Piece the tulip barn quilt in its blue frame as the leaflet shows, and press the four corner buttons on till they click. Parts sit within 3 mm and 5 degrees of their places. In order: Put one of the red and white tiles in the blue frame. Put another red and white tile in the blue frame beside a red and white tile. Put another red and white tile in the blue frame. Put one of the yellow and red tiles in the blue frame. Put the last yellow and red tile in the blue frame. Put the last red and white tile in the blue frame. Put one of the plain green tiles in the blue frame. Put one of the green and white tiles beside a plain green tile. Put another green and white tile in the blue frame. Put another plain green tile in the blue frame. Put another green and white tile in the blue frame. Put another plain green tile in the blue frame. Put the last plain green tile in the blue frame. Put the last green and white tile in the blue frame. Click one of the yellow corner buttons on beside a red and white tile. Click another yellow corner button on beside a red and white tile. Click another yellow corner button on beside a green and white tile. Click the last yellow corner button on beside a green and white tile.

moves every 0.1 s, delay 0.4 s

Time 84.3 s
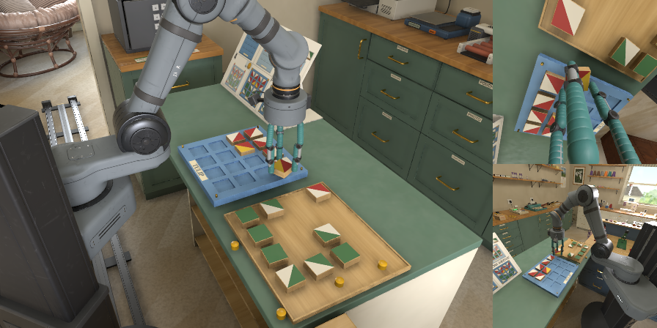C536 R521649459500600500507500400054e478541440

R488506515501509500500
R495504506501504501500
R498503502
R500502500500500500500
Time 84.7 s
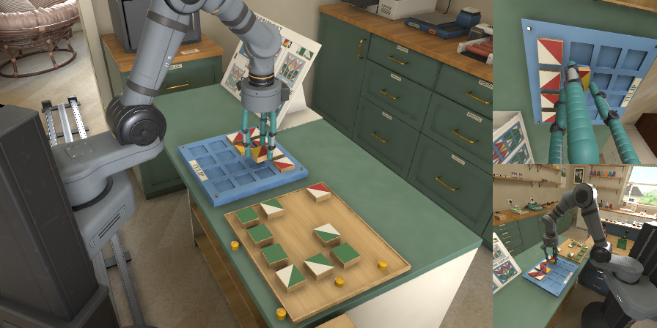C536 R508650476500600500474500403054e469540451

hold
R500500500
hold
hold
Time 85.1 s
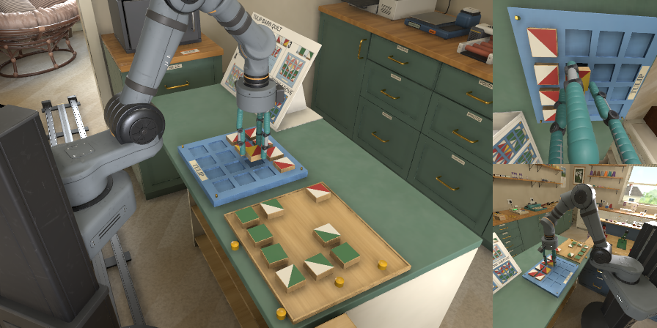C536 R506652479500600500469500405054e468540454

R500506500
R499511500500501500500
R499509500
R500505500
R500504500
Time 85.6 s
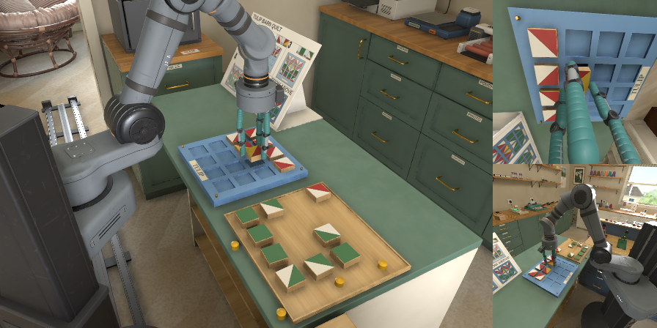C536 R506652479500600500469500405054e468541454

R500503500
R500502500
hold
hold
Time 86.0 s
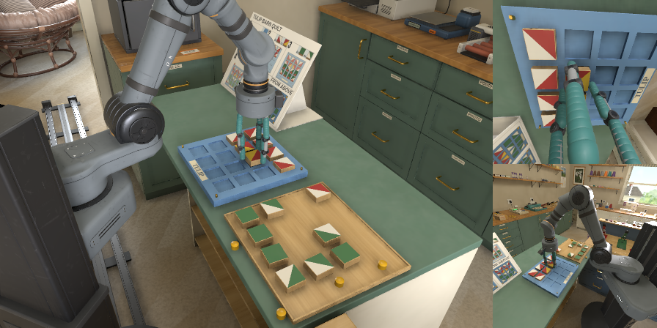C536 R506656479500600500468500405054e470542456

hold
R500501500
R500502500
R500502500
R500501500500500500510
R500500500500500500507
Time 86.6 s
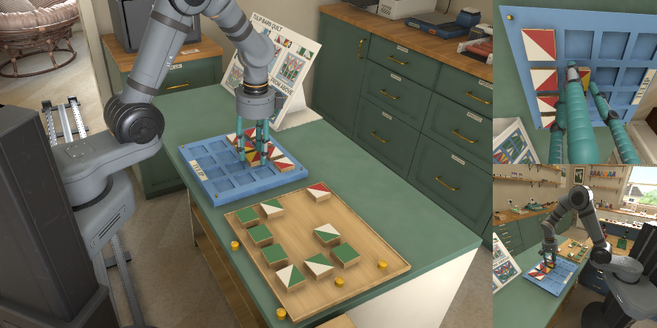C536 R506657479500600500468500405054e470542456

hold
hold
R500499500
R500490500
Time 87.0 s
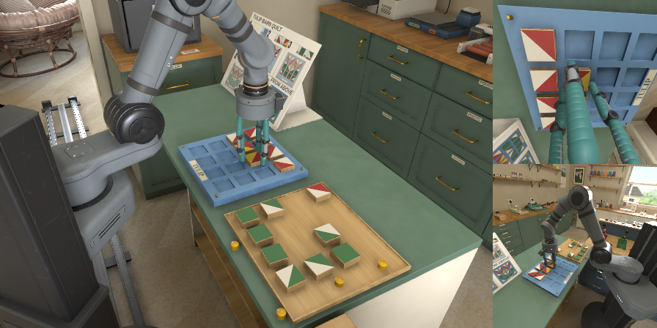C536 R506657479500600500468500405055e471542456

R501481499
R505482495
R512489490
R523494481
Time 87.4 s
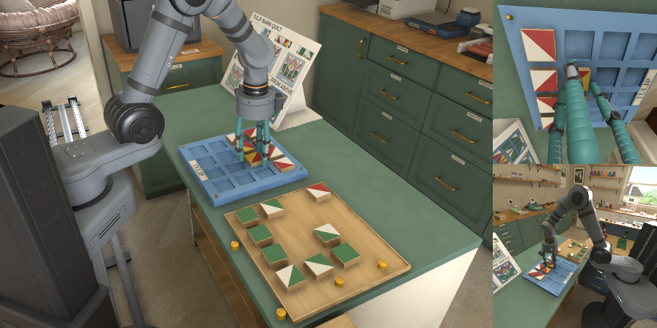C536 R506657479500600500468500405061e471542456

R532496473500499500500
R538497467
R542498465
R543501464
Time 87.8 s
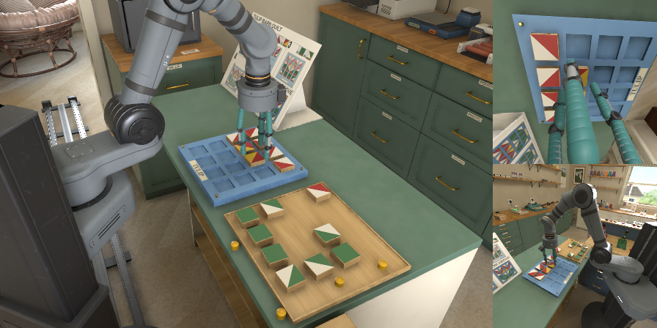C536 R508650477500600500468500405061e469540453

R543503464500499500500
R540504466
R535506470
R526509479
